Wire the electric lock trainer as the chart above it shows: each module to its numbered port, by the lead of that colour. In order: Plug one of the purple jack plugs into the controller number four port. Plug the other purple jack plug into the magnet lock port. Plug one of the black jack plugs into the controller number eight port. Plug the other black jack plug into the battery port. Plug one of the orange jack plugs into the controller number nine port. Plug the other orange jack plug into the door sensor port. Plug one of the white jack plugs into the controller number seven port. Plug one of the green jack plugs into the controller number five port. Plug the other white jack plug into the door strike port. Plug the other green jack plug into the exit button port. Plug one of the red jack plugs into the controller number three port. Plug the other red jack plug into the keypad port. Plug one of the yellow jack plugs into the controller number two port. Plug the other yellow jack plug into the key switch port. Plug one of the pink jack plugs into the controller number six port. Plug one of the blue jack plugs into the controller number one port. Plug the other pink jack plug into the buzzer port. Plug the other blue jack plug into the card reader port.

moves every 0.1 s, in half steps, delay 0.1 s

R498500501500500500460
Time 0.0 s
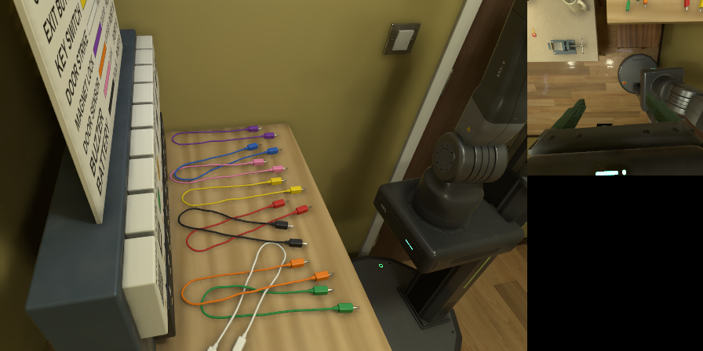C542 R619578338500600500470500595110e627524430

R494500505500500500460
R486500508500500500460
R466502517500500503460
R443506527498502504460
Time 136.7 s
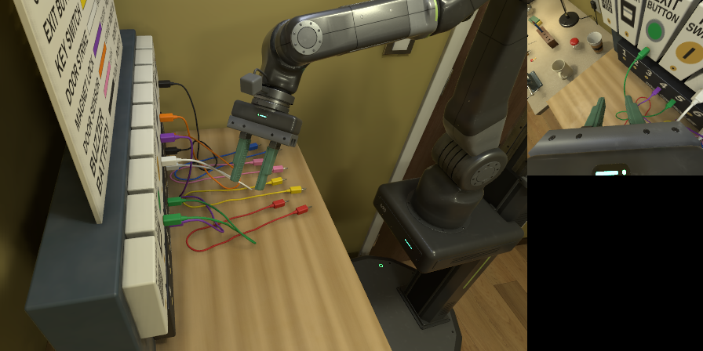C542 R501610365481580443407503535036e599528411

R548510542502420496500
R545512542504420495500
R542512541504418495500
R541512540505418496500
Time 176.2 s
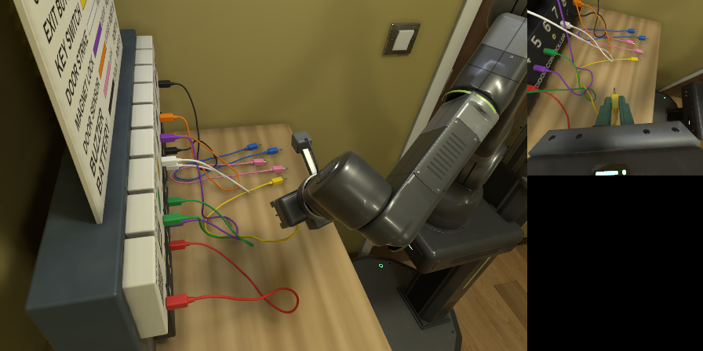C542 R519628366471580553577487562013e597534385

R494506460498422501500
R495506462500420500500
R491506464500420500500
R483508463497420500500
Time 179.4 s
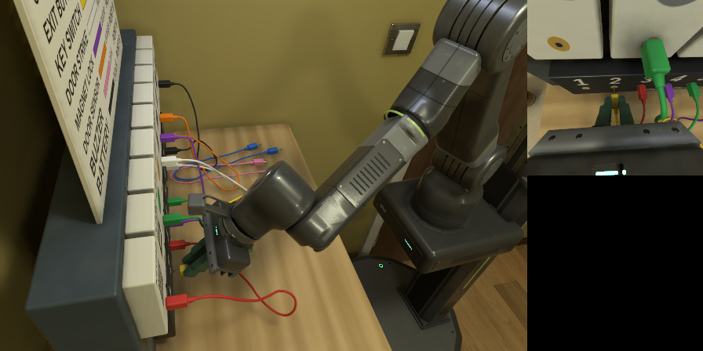C542 R476641342440580496477488597013e578544381

R490498500
R490498500
R490498500
R489498498
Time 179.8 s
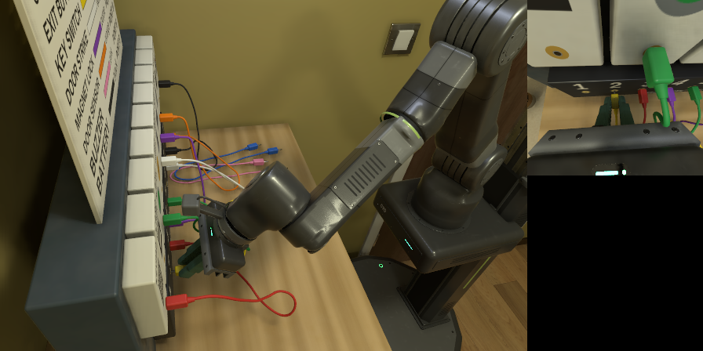C542 R474641342440580496477488597013e577545381

R487498499
R484498499
R484498499
hold
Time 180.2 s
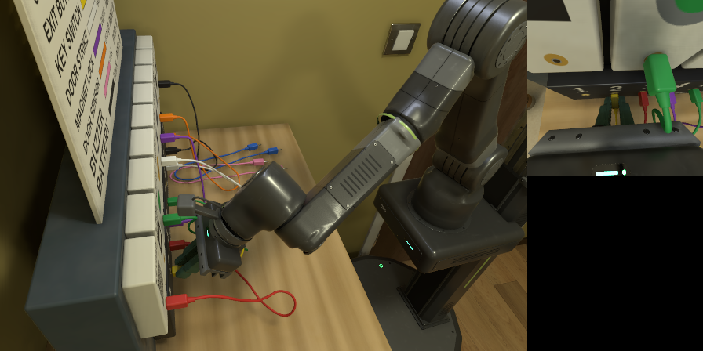C542 R473641341440580496477488597013e576546380

R493498500
R498498501
hold
hold
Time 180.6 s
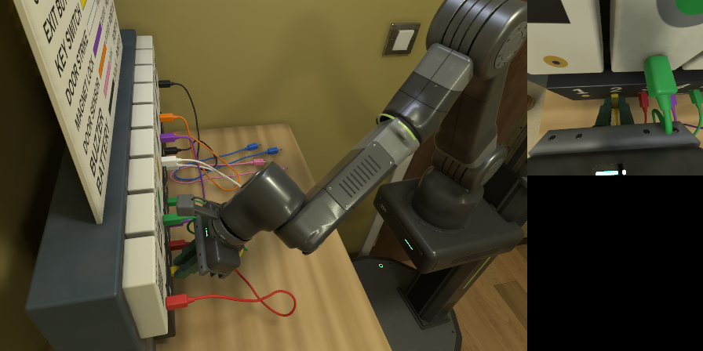C542 R472641341440580496477488597013e576545380

R501498502
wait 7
R501498502500500500515
hold
hold
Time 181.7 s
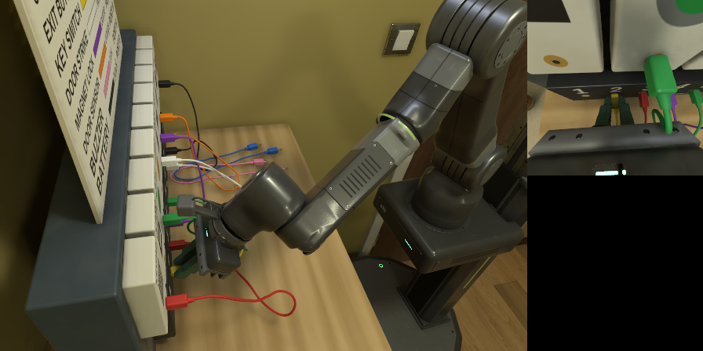C542 R472641341440580496477488597013e576545380

hold
hold
hold
R507494503
R512490503
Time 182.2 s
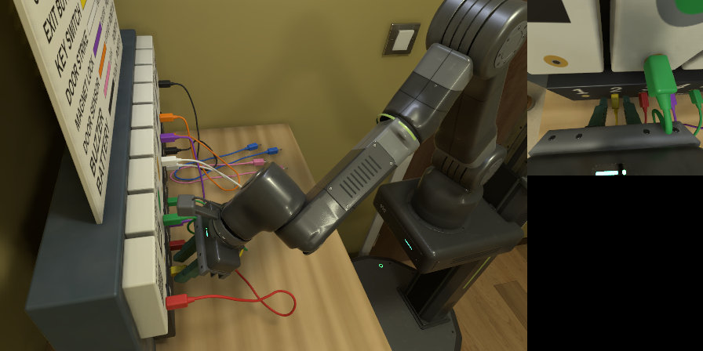C542 R472641341439579496477488597028e576545380

R527484507
R548480512
R579480517
R604482524
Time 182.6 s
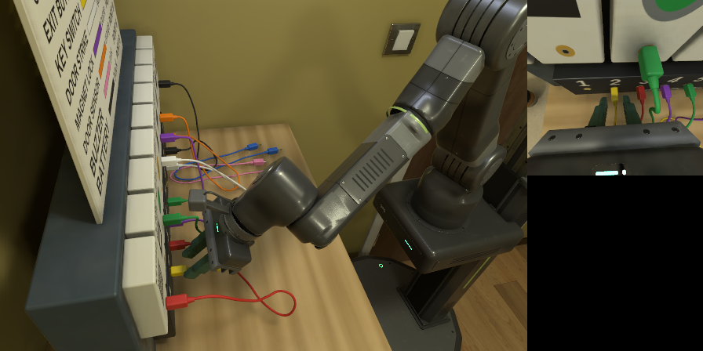C542 R480638343439579496477488597028e584540384

R619484528
R621486531499502498500
R614486539499512498500
R600484543499522498500
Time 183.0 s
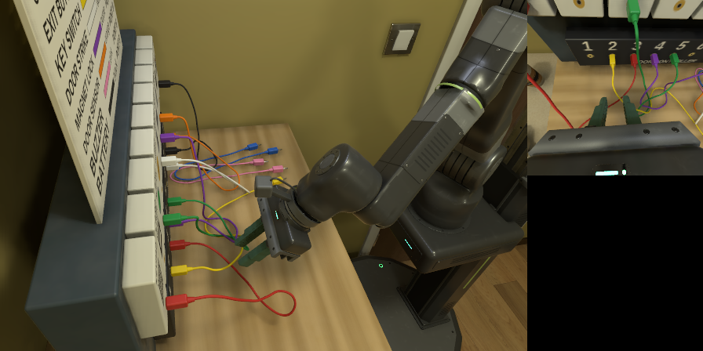C542 R505634349439579496479488597028e601530393

R570484543499532498500
R541488540499536498500
R518494529499530498500
R510496517500520500500
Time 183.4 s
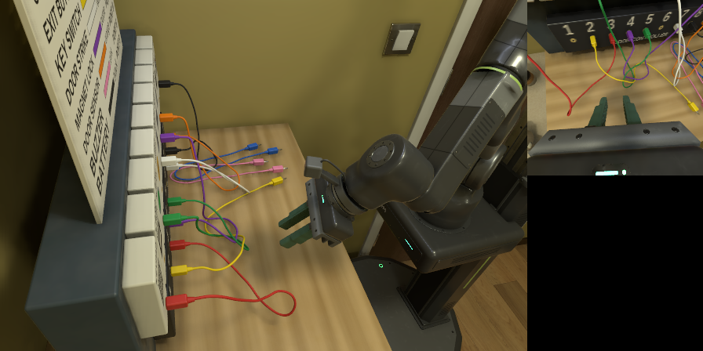C542 R518631357440580509501489599028e608528397

R504498509
hold
hold
hold
